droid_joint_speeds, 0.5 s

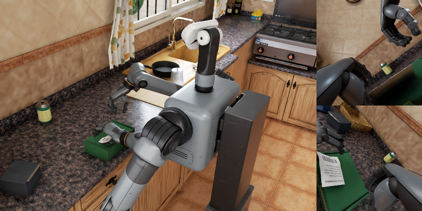R joints 25 42 -26 123 45 -85 18, 533 -134 1043, -7 -4 -100, 83 55 -8, 26, tips 17 25 124, 25 68 125, 6 68 125, -14 68 121. L joints 14 32 -66 113 -58 -74 91, 497 30 1001, 71 4 -70, -70 -4 -71, 41, tips 15 -13 124, 26 -70 124, 6 -71 124, -15 -71 121. Torso joints 748. Base. Camera -344 917 1866, 46 -73 -50, -84 -55 4

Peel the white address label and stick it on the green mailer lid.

[0.00, 0.00, 0.00, 0.00, 0.00, 0.00, 0.00, 0.73, 0.000, 0.000, 0.000, 0.000, 0.000, 0.000, 0.000, 0.000, 0.000, 0.000, 0.000, 0.000, 0.00, 0.00, 0.00, 0.00, 0.00, 0.00, 0.00, 0.66, 0.003, -0.018, 0.000, 0.000, 0.000, 0.000, 0.000, 0.000, 0.000, 0.000, 0.000, 0.000, 0.000, 0.000, 0.000, 0.000]
